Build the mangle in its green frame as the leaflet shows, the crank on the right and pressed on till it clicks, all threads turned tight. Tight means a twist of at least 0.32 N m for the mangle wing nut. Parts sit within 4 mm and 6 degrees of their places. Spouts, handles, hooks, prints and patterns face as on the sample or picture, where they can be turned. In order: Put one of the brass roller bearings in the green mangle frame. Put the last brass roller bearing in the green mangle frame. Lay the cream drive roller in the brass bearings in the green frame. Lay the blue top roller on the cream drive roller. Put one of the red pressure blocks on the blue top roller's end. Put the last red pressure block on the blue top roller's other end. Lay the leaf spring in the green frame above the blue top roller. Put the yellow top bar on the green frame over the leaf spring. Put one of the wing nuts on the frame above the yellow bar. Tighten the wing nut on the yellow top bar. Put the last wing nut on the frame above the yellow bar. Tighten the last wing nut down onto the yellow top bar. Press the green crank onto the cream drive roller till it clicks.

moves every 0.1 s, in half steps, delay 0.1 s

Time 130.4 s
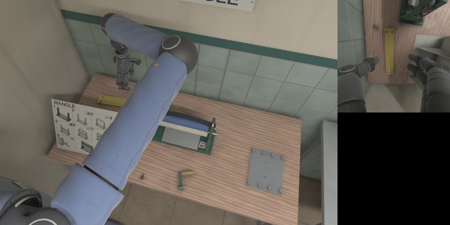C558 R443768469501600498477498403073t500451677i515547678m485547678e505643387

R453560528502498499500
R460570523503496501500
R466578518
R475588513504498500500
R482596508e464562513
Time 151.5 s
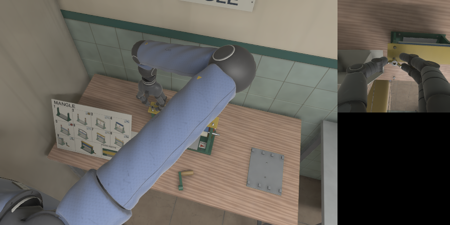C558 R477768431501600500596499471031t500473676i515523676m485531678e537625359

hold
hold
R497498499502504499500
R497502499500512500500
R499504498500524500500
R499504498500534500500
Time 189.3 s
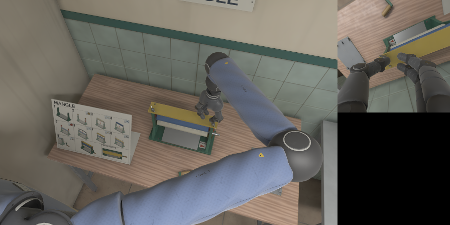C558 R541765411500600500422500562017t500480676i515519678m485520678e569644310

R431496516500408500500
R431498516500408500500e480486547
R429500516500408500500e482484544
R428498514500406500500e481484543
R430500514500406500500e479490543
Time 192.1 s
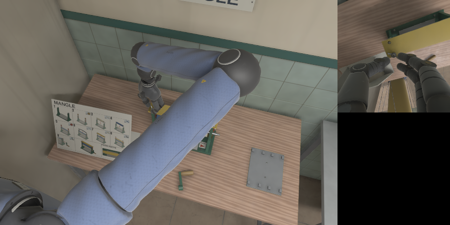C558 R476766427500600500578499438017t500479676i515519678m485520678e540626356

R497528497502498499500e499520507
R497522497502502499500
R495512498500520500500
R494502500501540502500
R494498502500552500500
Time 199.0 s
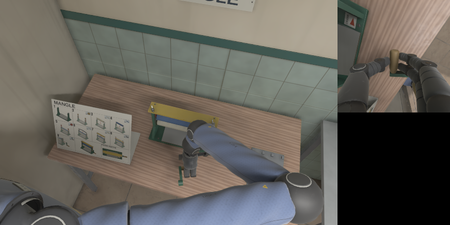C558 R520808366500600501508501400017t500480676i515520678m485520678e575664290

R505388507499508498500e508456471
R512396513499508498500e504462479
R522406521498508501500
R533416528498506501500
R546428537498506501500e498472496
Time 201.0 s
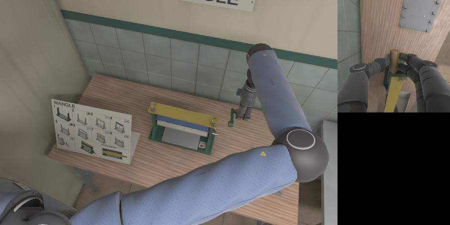C558 R582758414499600500483500402017t500480676i515520678m485520678e569639309

R522570517501506497500
R512586508501506497500
R503602503501508497500
R499608498501508497500
R496606495502506499500
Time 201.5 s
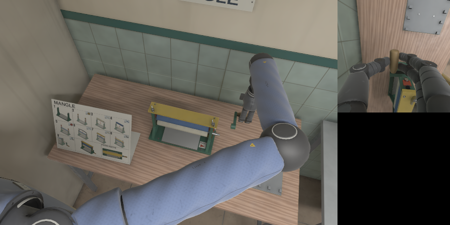C558 R589775419500600500477500403017t500480676i515520678m485520678e567651318

R495594498502506499500
R488574498
R485554500501504497500e488534522
R481534501
R477520503
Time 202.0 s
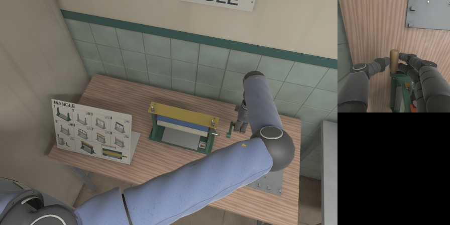C558 R588801419500600500472500404017t500480676i515520678m485520678e564664323

R484506502
R491500499
hold
hold
hold
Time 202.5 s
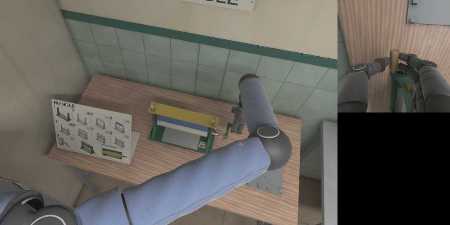C558 R585805420501600501471501404017t500480676i515520678m485520678e564665324

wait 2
R489494500501500502500
R484494502500500504500
R479494502
R482494503
R487494501501500502500
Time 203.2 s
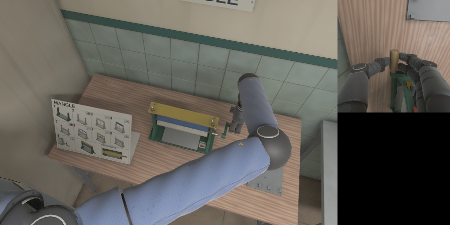C558 R582805421499600501471500404017t500480676i515520678m485520678e564665324

hold
hold
hold
R494496500
R488496503
R486496502499500498500
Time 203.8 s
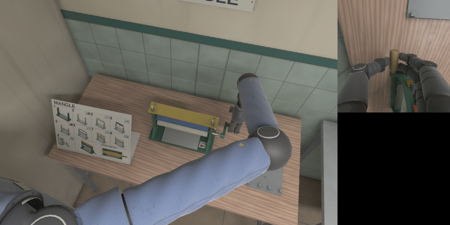C558 R581805421498600501471501404017t500480676i515520678m485520678e564666324

R486494502
R486494502
R486494502
R489496500
hold
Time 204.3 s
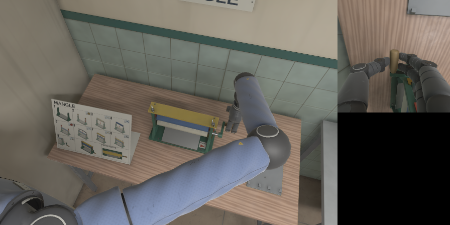C558 R578805422499600501471501404017t500480676i515520678m485520678e564666324

hold
hold
R491494499
R484494502
R482494503
R480496504
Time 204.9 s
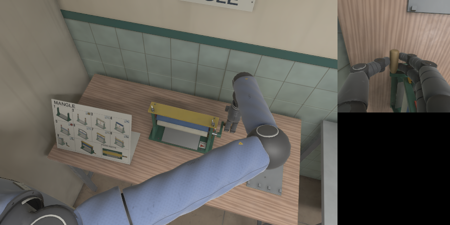C558 R577805423499600501471501404017t500480676i515520678m485520678e563666325

R477496503
R474494504
hold
R477494503
hold
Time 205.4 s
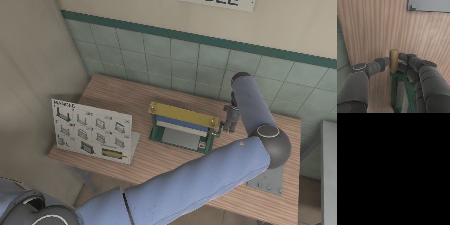C558 R575805423500600501471501404017t500480676i515520678m485520678e563666325

hold
R486494502
R495494498
R500494496
R507494495
hold
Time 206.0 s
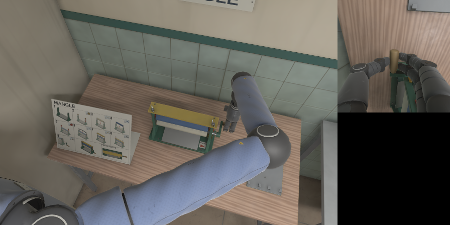C558 R576805423500600501472501404017t500480676i515520678m485520678e563666325

R506496498
R503496497
hold
R501496497500500500500
hold
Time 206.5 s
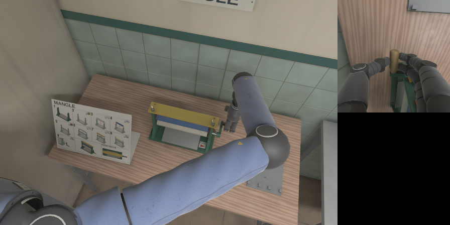C558 R576805423499600501472501404017t500480676i515520678m485520678e563666325

Rt500522490i500482493m500483493
R499496498t500508497i500494498m500494498
R497496497t500499500i500501500m500501500
R497496497t500498500i500502500m500502500
Rt500497500i500503500m500503500
Rt500497500i500504500m500504500
Rt500494500i500505500m500504500
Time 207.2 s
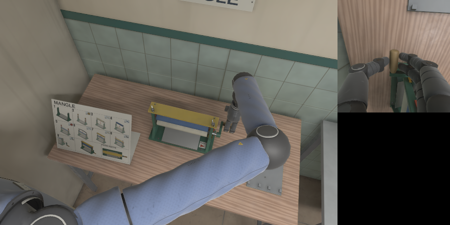C558 R576805423499600501471501404023t500477676i515523678m485523678e563666325

hold
Rm500502500
R497494499
R497480497
R494466492
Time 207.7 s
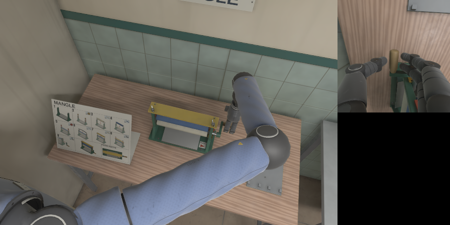C558 R576805423499600501471500404033t500471676i515527678m485527678e563666325

R491462482499500498500
R486470471498498496500
R489490472
R493512479e500504500
R495532489e494518511
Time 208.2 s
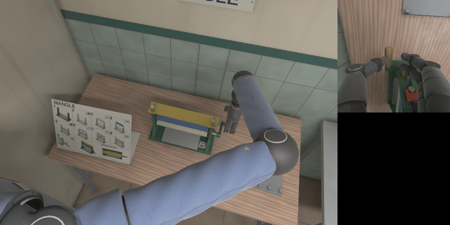C558 R575799418501600501472501404033t500471676i515527678m485527678e566662319

R496542495e492530516
R495548493e492536516
R495546489e493530514
R495542483e495528509
R493540479e497530503
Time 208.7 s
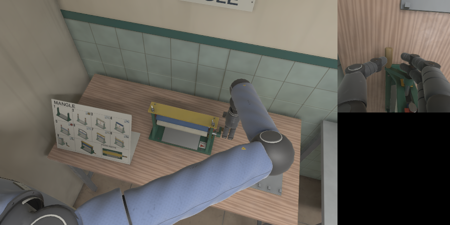C558 R574810416500600500472500404034t500471676i515527678m485527678e565667321

R490538471
R490532470
R491522473
R490514476
R492508480t500500501
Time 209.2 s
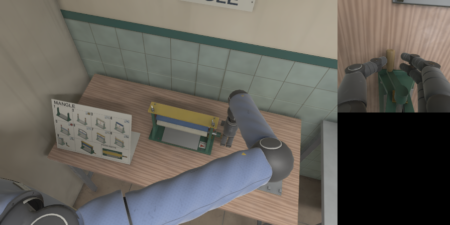C558 R573820410501600500472500404034t500471676i515527678m485527678e566671317

R492508480
R492506480499500498500
R492508480t500501500
R493502488
hold
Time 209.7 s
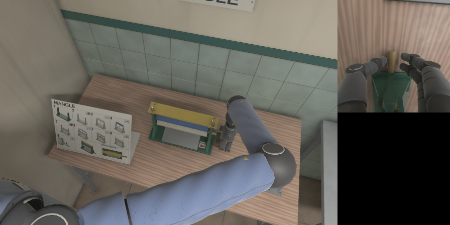C558 R571823405501600500472500404034t500471677i515527678m485527678e567672314

R497498497
hold
R497496499t500498499i500504500m500504500
R503486501t500495499i500506500m500506500
R507472501t500495499i500505500
R512456497
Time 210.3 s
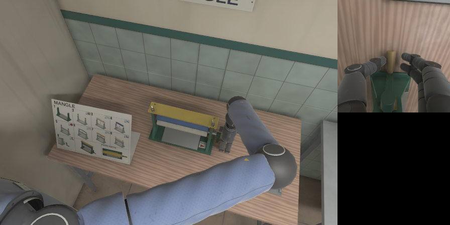C558 R571823404501600500472500404040t500468676i515530678m485530678e567672313

R514446492t500496500i500504500m500504500
R519440488t500489501i500512500m500512500
R523436488t500484501i500517500m500517500
R528424489e508464484
R532412489
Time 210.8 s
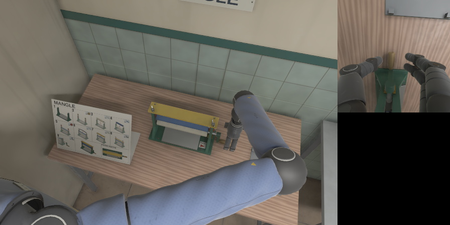C558 R576811403502600500472501404057t500459677i515539678m485539678e570666308

R533406491
R530410490
R524422490
R520436492
R515454494
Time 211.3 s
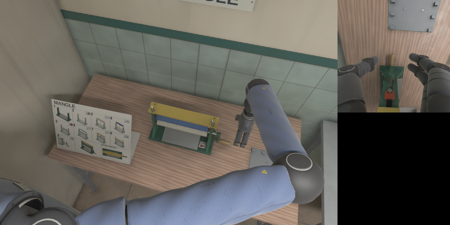C558 R585788400501600500472501404079t500449677i515550678m485550678e573655299

R510466498
R505482496
hold
R497496499
hold
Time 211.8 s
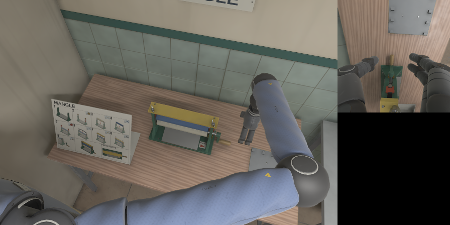C558 R588781399501600500472500404079t500449677i515550678m485550678e573652297

hold
hold
hold
hold
hold
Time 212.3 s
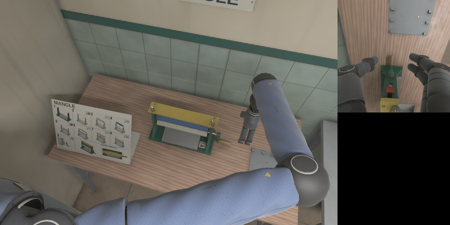C558 R588781399501600500472500404079t500449677i515550678m485550678e573652298

hold
hold
hold
hold
hold
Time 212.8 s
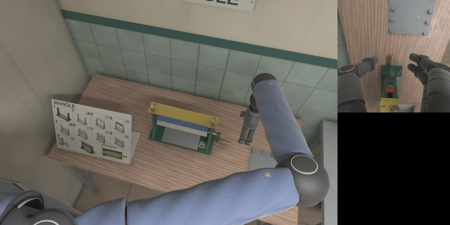C558 R588781399501600500472500404079t500449677i515550678m485550678e573652298

done
